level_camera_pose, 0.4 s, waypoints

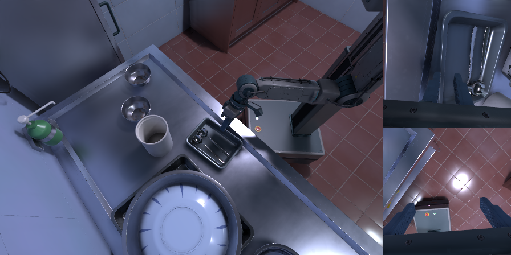R -92 548 950, 0 100 0, 7 0 100, 110. L 108 798 380, -31 89 -34, -58 -47 -67, 22. Camera 847, -4 90 43, 100 4 0
R477637487500600500507500600110 L527699345469589466442453433022

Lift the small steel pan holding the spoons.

L525707343471589465442455432000
